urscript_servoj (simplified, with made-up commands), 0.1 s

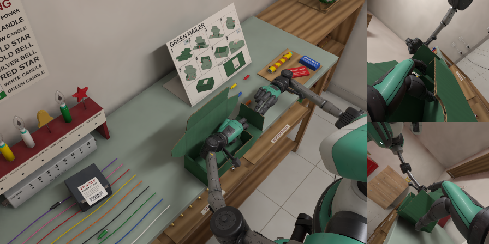R joints 19 48 5 67 140 -102 -98, 436 -352 106, 20 83 -52, -3 54 84, 96, tips 15 -12 123, 24 106 124, 6 106 125, -10 41 66, -22 39 59. L joints 74 -2 -86 54 -41 40 88, 479 -265 42, 2 -56 -83, 23 81 -55, 64, tips 14 -4 126, 23 -83 125, 7 -83 125, -10 -40 66, -21 -39 60. Torso joints 221. Base. Camera 221 587 1142, 33 -55 -76, -86 -51 0
right: servoj([0.3395, 0.8315, 0.0897, 1.1651, 2.4437, -1.7866, -1.7116])
right: rq_move(0)
right: set_thumb([0.015, -0.012, 0.123])
right: set_index([0.024, 0.106, 0.124])
right: set_middle([0.006, 0.106, 0.125])
right: set_ring([-0.010, 0.041, 0.066])
right: set_little([-0.022, 0.039, 0.059])
left: servoj([1.2899, -0.0365, -1.4923, 0.9382, -0.7194, 0.6963, 1.5432])
left: rq_move(84)
left: set_thumb([0.014, -0.004, 0.126])
left: set_index([0.023, -0.083, 0.125])
left: set_middle([0.007, -0.083, 0.125])
left: set_ring([-0.010, -0.040, 0.066])
left: set_little([-0.021, -0.039, 0.060])
set_torso([0.221])
set_base([0.000, 0.000, 0.0000])

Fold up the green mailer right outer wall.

right: servoj([0.3532, 0.8303, 0.0826, 1.1537, 2.4410, -1.7896, -1.7101])
right: set_index([0.024, 0.106, 0.125])
right: set_little([-0.021, 0.039, 0.059])
left: servoj([1.2563, -0.0496, -1.4764, 0.8857, -0.7120, 0.7217, 1.4946])
left: rq_move(2)
left: set_thumb([0.023, 0.029, 0.115])
set_torso([0.220])
set_base([0.000, 0.000, 0.0002])
